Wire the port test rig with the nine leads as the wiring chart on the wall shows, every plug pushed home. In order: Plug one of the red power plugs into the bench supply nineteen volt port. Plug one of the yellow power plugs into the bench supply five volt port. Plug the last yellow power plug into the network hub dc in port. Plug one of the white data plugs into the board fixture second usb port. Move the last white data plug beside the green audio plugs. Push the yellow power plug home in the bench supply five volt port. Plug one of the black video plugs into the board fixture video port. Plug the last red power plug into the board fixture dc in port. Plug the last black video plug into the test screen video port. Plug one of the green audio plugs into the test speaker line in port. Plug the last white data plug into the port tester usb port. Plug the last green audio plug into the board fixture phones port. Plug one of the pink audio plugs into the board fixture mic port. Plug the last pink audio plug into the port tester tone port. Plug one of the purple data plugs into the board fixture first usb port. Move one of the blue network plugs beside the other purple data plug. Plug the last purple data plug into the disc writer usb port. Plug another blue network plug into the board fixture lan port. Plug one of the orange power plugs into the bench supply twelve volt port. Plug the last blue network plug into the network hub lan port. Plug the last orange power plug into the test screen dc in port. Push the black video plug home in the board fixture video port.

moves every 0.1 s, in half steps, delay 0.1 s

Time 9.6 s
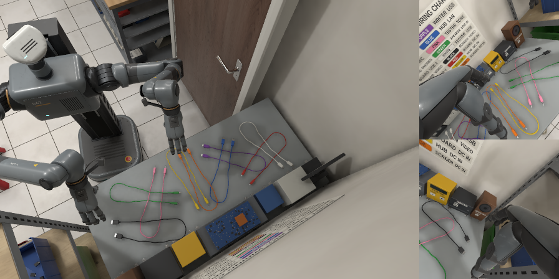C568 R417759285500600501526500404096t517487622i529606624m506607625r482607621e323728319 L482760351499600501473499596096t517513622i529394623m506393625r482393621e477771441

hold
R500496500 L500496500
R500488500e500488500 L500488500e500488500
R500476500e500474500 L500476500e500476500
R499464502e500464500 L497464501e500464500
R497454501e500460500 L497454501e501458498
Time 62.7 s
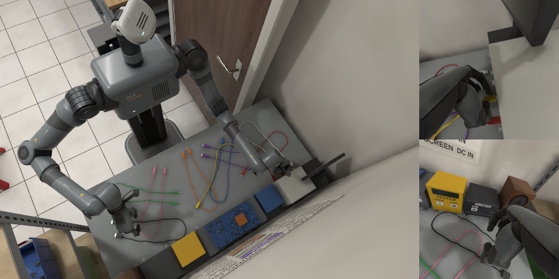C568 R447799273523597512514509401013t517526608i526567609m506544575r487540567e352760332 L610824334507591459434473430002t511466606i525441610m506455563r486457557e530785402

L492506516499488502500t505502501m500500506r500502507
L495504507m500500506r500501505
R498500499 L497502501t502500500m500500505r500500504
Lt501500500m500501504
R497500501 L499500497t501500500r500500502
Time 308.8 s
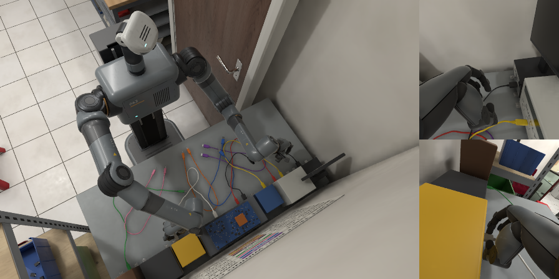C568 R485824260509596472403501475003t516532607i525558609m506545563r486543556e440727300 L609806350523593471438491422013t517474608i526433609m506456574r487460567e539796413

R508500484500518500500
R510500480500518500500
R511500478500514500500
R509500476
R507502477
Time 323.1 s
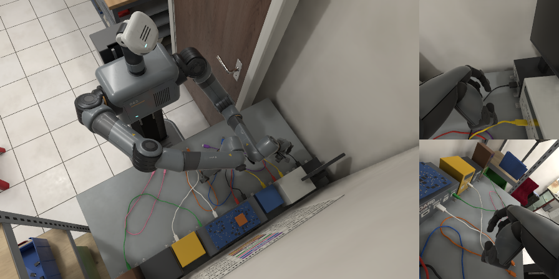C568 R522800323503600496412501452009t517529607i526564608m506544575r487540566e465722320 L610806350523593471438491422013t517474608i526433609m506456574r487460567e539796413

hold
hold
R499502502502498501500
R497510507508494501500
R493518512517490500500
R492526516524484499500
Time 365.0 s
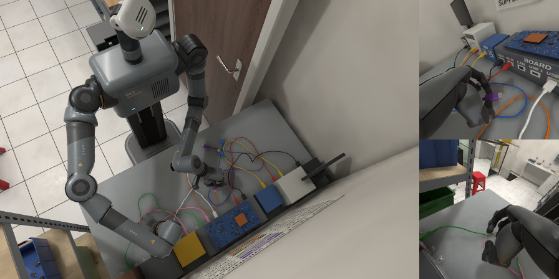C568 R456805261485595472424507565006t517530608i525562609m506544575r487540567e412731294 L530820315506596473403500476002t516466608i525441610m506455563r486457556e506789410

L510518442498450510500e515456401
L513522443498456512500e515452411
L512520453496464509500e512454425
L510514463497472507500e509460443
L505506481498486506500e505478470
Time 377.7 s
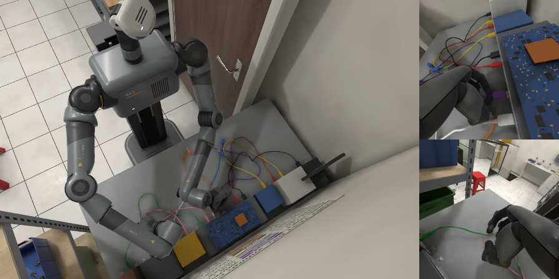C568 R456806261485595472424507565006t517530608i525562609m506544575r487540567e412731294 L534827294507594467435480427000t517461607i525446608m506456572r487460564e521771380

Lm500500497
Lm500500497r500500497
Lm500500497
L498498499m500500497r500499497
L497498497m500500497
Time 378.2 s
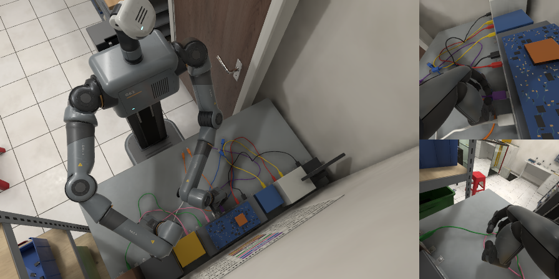C568 R456806261485595472424507565006t517530608i525562609m506544575r487540567e412731294 L534827294507594467435480427000t517461607i525447608m506456567r487460559e521771380

L500498494r500499498
L503498493m500499498r500499499
L504498489r500499499
L504496484r500499499
L505496481
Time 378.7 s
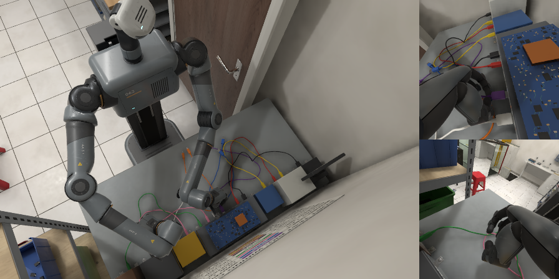C568 R456805261485595472424507565006t517530608i525562609m506544575r487540567e412731294 L534827294508594468435480426000t516460606i525447607m506455563r487458557e520770379

L508498479
L507498477
L506500479
hold
L504496484
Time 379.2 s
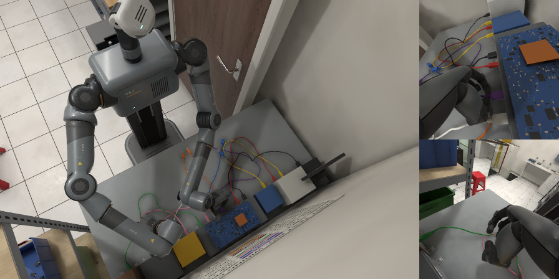C568 R456805262485595472424508565006t517530608i525562609m506544575r487540567e413731294 L535827292508594468436480426000t515459606i525447607m506455563r486457556e519768376

L501498492
R500504494 L498498499
L498498499
R500500500 L500498500
hold
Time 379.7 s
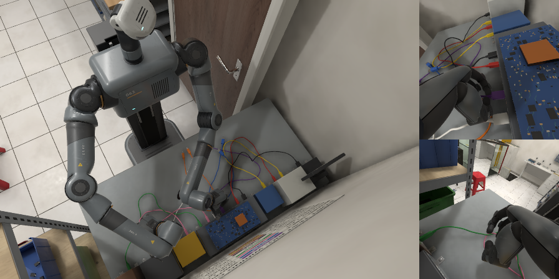C568 R456806261485595472425507565006t517530608i525562609m506544575r487540567e412731294 L535827292508594467435480426000t515459606i525447607m506455563r486457556e520769378

hold
Lt506484491i499516490
L498498499t504492495i499509494m500501503r500501503
L497498501t503505501i501496500m500502507r500503506
L497494503t502513502i501488502m500500508r500501506
R500500500 L498484506t502514502i501486501m500499507r500501506
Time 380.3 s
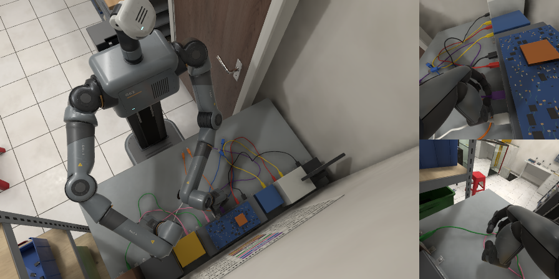C568 R456805261485595472425507565006t517530608i525562609m506544575r487540567e412731294 L535827293507594467435480427000t516462606i525445607m506457568r487460560e520770378

L500472506t501512501i501489501m500499505r500500505
L500456511t500505500i500496500
L503446514t500501500r500500502e522502511
L504464512t500499500i500501500
L500488504
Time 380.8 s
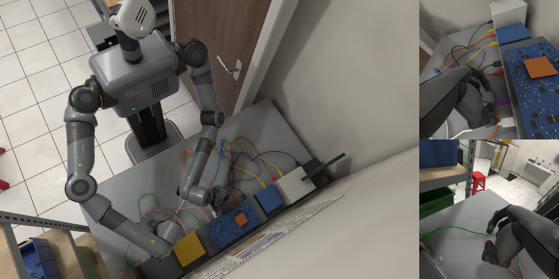C568 R456806261485595472425507565006t517530608i525562609m506544575r487540567e412731294 L535817295507594467435480427013t517474608i526433609m506456574r487460566e523770380

hold
hold
L491486513501522496500
L480472529504544491500
L475466537502552488500
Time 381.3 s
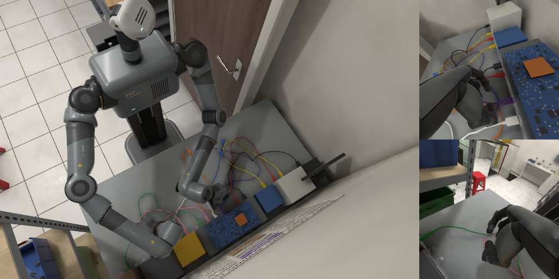C568 R456806261485595473425507565006t517530608i525562609m506544575r487540567e412731294 L533814297506594467426482435012t517474608i526434609m506456574r487460566e525771383

L475464537502554488500e548508553
L476466536500554489500e551498550
L475470531500550489500
L484482520500530494500
L495494507501510498500
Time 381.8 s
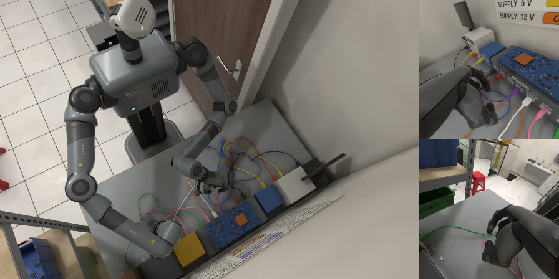C568 R456805261485595472425507565006t517530608i525562609m506544575r487540567e413731294 L527805307500594466403491477012t517474608i526434609m506456574r487460566e538773397

hold
hold
hold
L499500502
L499506508501502503500
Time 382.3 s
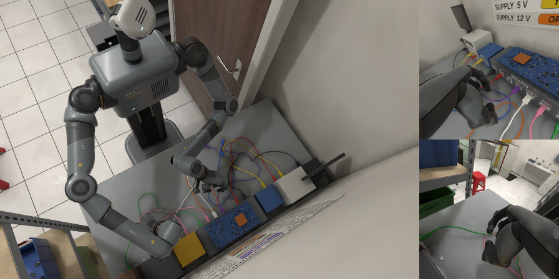C568 R456806261485595472424507565006t517530608i525562609m506544575r487540567e413731294 L527805307499594466403492478012t517474608i526434609m506456574r487460566e539773398

L499514519500502504500e495516524
L500520528502502507500e488524536
L497524535501504509500e484528547
L501528543501506509500e481530559
L503532553501506509500e476534568
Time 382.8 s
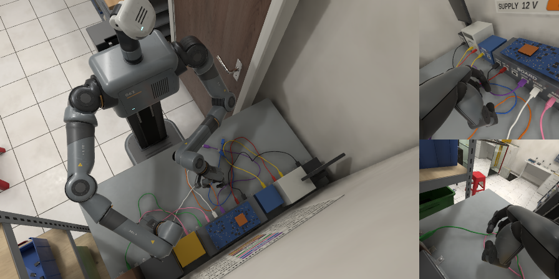C568 R456805261485595472425507565006t517530608i525562609m506544575r487540567e412731294 L526809314492594467403486481012t517474608i526434609m506456574r487460566e537778405

L506534562501504509500e472534579
L509532572501502509500e464530587
L512528580502502507500e460524594
L518526586503502503500e456516599
L522522594504502501500e450510603
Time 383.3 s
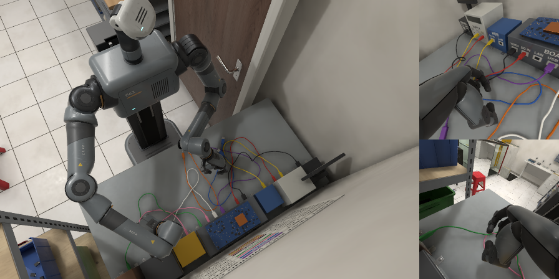C568 R456805261485595472425507565006t517530608i525562609m506544575r487540567e412731294 L528818333484594469404478484012t517474608i526434609m506456574r487460566e528786428

L523516597504500500500e446502601
L525510602506500496500e445492599
L527504603507500492500e444482596
L526500600508500490500e446476589
L523496597510500491500e450472579
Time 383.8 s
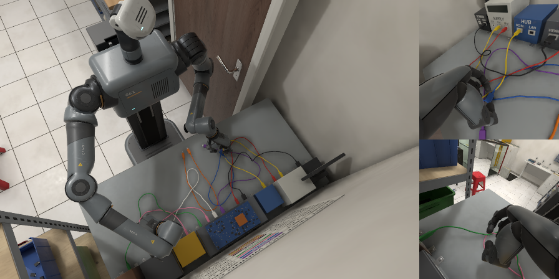C568 R456805261485595472425507565006t517530608i525562609m506544575r487540567e413731294 L535821361486595474403482484012t517474608i526434609m506456574r487460566e513785456

L521490590511500489500e452468569
L520488581511502489500e455466560
L516488569512502492500e464470548
L513486556510502491500e470474538
L509488542507502492500e478478528
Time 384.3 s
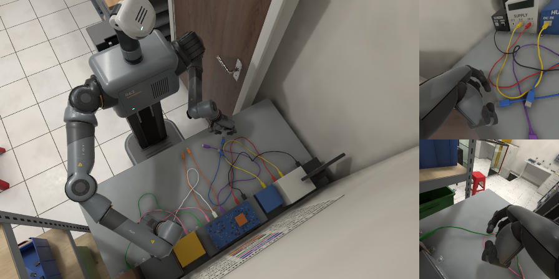C568 R456805261485595472425507565006t517530608i525562609m506544575r487540567e413731294 L541818384495598483402492484012t517474608i526434609m506456574r487460566e501776475

L506492530506500496500e486484518
L502496516e493492508
L502498505e497498503
hold
hold
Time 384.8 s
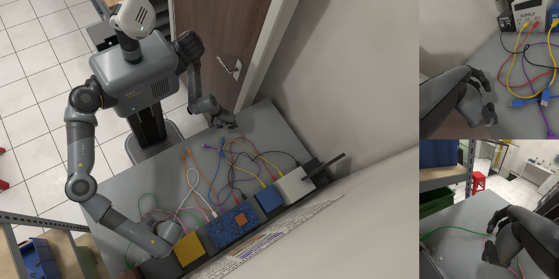C568 R456805261485595472424507565006t517530608i525562609m506544575r487540567e412731294 L543816389497599486401495485012t517474608i526434609m506456574r487460566e497772479

L497522486501502498500
L497540473
L499544470500502500500
L496542471
L497538475500502500500
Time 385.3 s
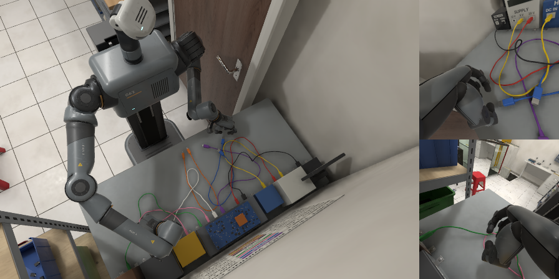C568 R456805261485595472424507565006t517530608i525562609m506544575r487540567e412731294 L542824384498599487401496486012t517474608i526434609m506456574r487460566e498776475

L499534480500502500500
L498532484500502500500
L498528489500504500500e510504491
L498524493e510502495
L500518496500502500500
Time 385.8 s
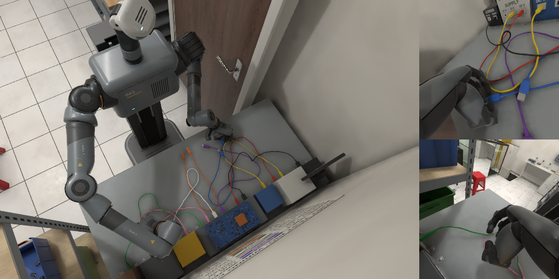C568 R456805261485595472425507565006t517530608i525562609m506544575r487540567e412731294 L541833379497599487401496488012t517474608i526434609m506456574r487460566e500779471

L499510497
hold
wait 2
Lt500497500i500503501
Lt500496500i500505500
hold
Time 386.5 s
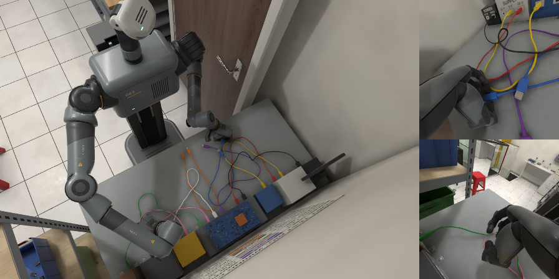C568 R456805261485595472424507565006t517530608i525562609m506544575r487540567e412731294 L541835379497599487401496489011t517473608i526434609m506456574r487460566e500779470

Lt500497500i500505500
Li500505500
Lt500498500i500505500
Lt500498500i500505500
Lt500501499i500502499
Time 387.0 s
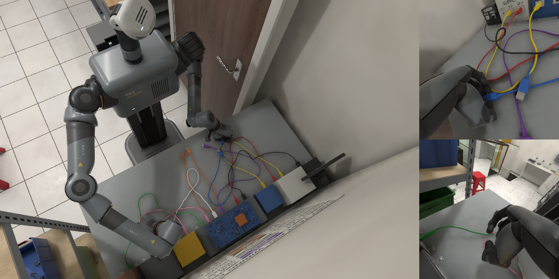C568 R456805261485595472424507565006t517530608i525562609m506544575r487540567e412731294 L541835379497599487401496489004t517469608i525441610m506456574r487460566e500779470

Lt501489495i499512493m500500499r500500498
Lt503478488i498521485m500500497r500500497
Lt505472483i498525480
Lm500500497r500500497
Li498526480m500500497r500500497
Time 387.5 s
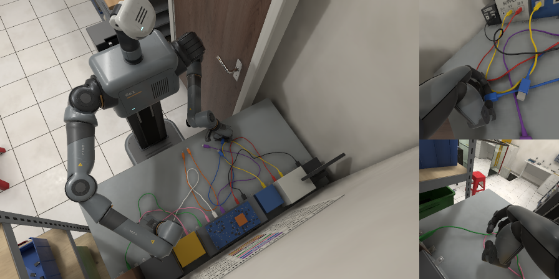C568 R456805261485595472424507565006t517530608i525562609m506544575r487540567e412731294 L541835379497599487401496489002t517468607i525442609m506456572r487460564e500779470

Li498526479m500500497
Lt505472483i498527479m500500497r500500497
L498500499t506472482i498527478m500500497
L487494501500494500500
L473488503499488502500t506472481i498528477m500500497r500499498
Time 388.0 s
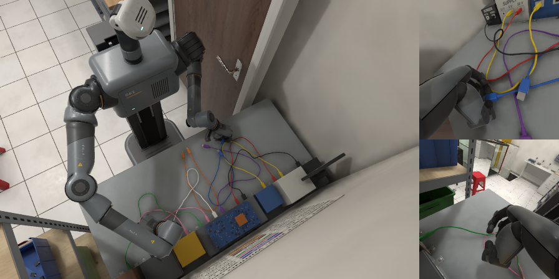C568 R456805261485595472424507565006t517530608i525562609m506544575r487540567e412731294 L541835379497599487401496488002t516467608i525442610m506456567r487460559e500779470

L462482505499486502500
L455480504499484502500
L448484501499480502500m500499498r500499498
L442486499500478500500e464508482
L441490497502480501500
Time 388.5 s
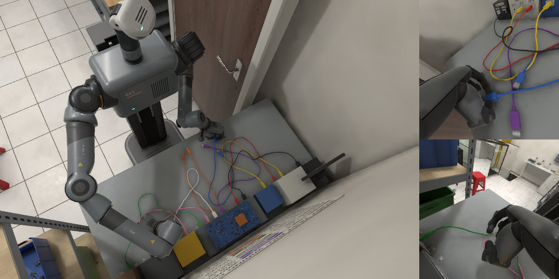C568 R456805261485595472424507565006t517530608i525562609m506544575r487540567e412731294 L529830380498599486404494472002t516467608i525442610m506455564r487458557e491781468

L444494495502480501500
L448498495500478500500
L452502492499480502500
L458510492501480503500
L464514494502482501500
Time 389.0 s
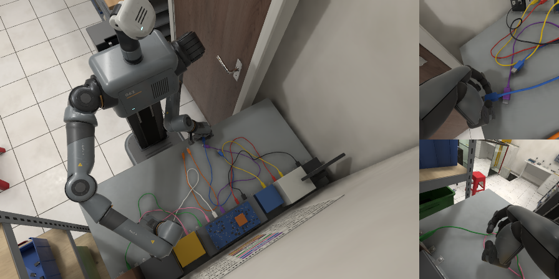C568 R456805261485595472424507565006t517530608i525562609m506544575r487540567e412731294 L514829378500599486411494454002t516467608i525442610m506455563r486458556e481782462

L472516494500484500500
L478520496499486502500
L484518496501490503500
L488514498501492503500
L494508500
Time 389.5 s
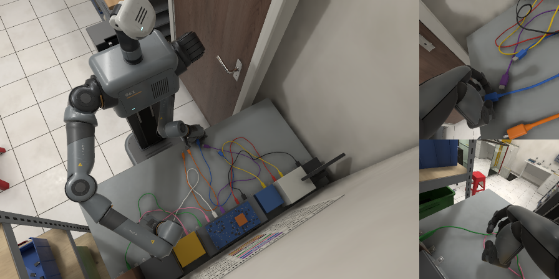C568 R456805261485595472424507565006t517530608i525562609m506544575r487540567e412731294 L508833377501599488418494443002t516467608i525442610m506455563r486458556e474783456

hold
hold
hold
R503500503500502500500i500501500 Lt506473483i498527479r500499500
R512500518500506500500t501496500i501505500e511498500 L500500500t503486493i499515491
R525500535500512500500e517494500 L500496500t500501500i500501500r500501500
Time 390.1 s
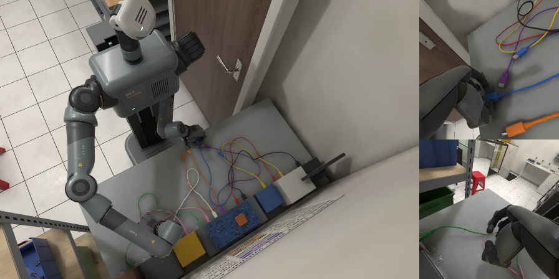C568 R457806262485595473425507566006t517530608i525562609m506544575r487540567e413731294 L507834377501599488419494442002t516467608i525442610m506455563r486457556e473783456

R536498550501518498500e516502502 L502484501i500499500r500501500
R541498561503522499500t500498500e523502502 L507472498t500502500i500498500
R547498572503524499500e522498504 L528466487499502497500t500502500i500497500
R555498579503526497500 L556464477497504497500t500503499i500496499
R558498582503528497500 L576460469499506497500t501507500i501492499m500501505r500501504e539524466
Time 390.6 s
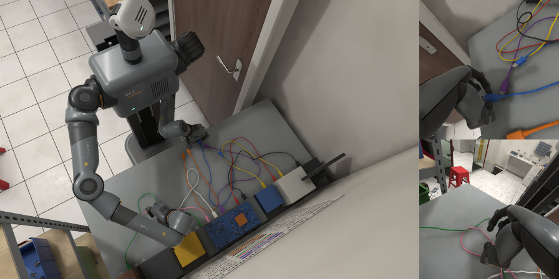C568 R467805278481595477439507579013t517526608i526567609m506544575r487540567e418730294 L511828375502599487418494443006t515469608i525439611m506455563r487458556e474783455

R557500584503530499500 L586456465499506497500t501504500i500494499m500500506r500501505e546526458
R559500585503530499500 L591452464498508495500t501502500i500497499m500500506r500501505e547522456
R559498585501530496500 L589450468498510495500m500500506r500501506e550520459
R557498584501530496500 L587444476499518497500t501500500m500501505r500501505e557516468
R556500584503530497500 L586440482499526497500m500501504r500500504
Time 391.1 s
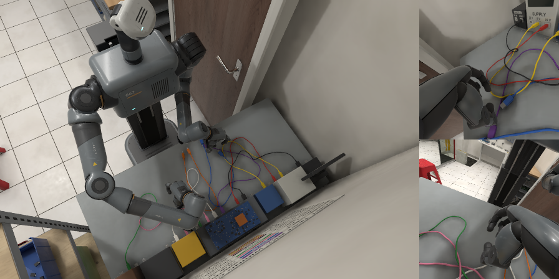C568 R483805302477596484464507593013t517526608i526567609m506544575r487540567e425736297 L536816366503599485414495450013t517474608i526433609m506455571r487460563e486790444

R557504584503530497500 L587438486501532498500
R559510585501530496500 L587434491501538498500m500500501
R558516582501530498500 L586434493501540498500m500500501r500500501
R559520581501530498500 L586434493501538498500e575494488
R560524579501530498500 L584434494501536498500
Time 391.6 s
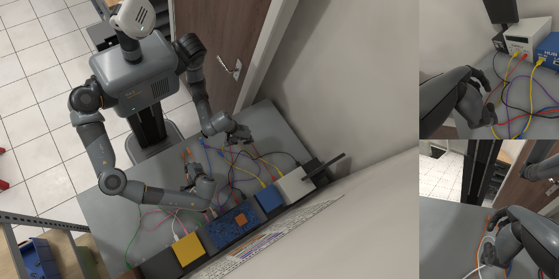C568 R499807325475596492492506599013t517526608i526567609m506544575r487540567e433743302 L560798362499599485402496482012t517474608i526434609m506456575r487460566e504791439

R560526579501530498500 L582436493501536498500
R560526579501530498500 L571446493503532499500
R560526579499532497500 L558454494501526498500
R558526578499530497500 L531474497500516500500
R555524575501528498500 L508490501
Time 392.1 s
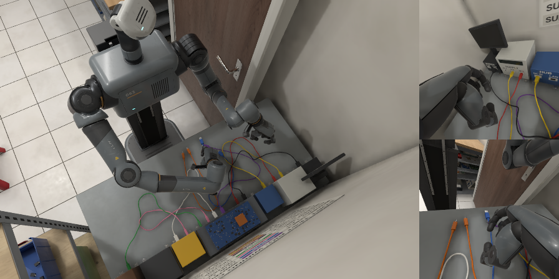C568 R516814347473596499521506598013t517526608i526567609m506544575r487540567e443749311 L579783361495599487401496511012t517474608i526434609m506456575r487460567e522788434

R549520568501526498500 L499498502
R543520560499524497500
R537518549499520497500
R529514537499516497500
R516508519
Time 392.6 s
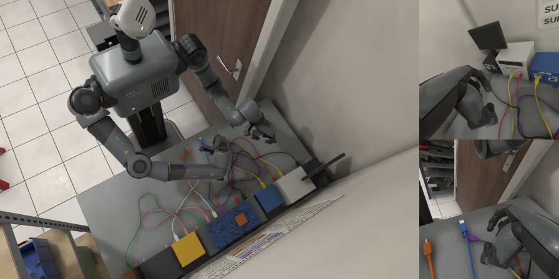C568 R528819364474596506542506591013t517526608i526567609m506544575r487540567e452753320 L579783361494599487401496512012t517474608i526434609m506456575r487460567e523788433

hold
hold
hold
R500500500
hold
R495510502
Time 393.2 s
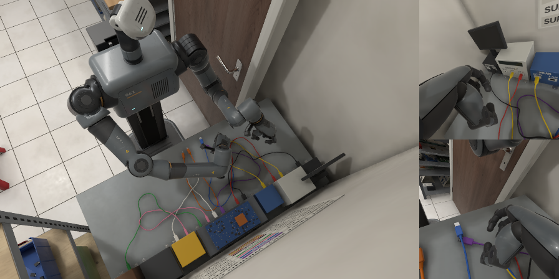C568 R530820366475597506544506590013t517526608i526567609m506544575r487540567e453754322 L579783361495599487401496512012t517474608i526434609m506456575r487460567e523788433

R487530506
R480540507
R480538507
R483534506
R484530507
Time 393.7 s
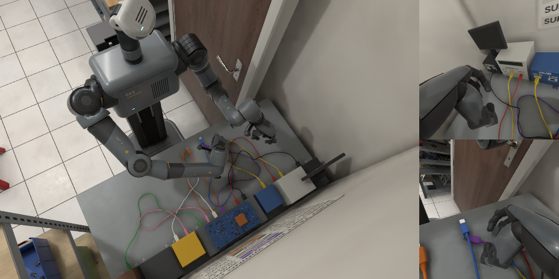C568 R526827367475597506544506590013t517526608i526567609m506544575r487540567e450757322 L579783361494599487401496512012t517474608i526434609m506456575r487460567e523788433

R485524505
R486520503
R489514502
hold
R498502499
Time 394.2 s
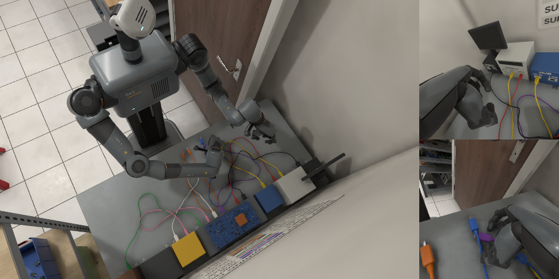C568 R523833369475597506544506590013t517526608i526566609m506544575r487540567e448760323 L579783361495599487401496512012t517474608i526434609m506456575r487460567e523788433

hold
hold
hold
hold
hold
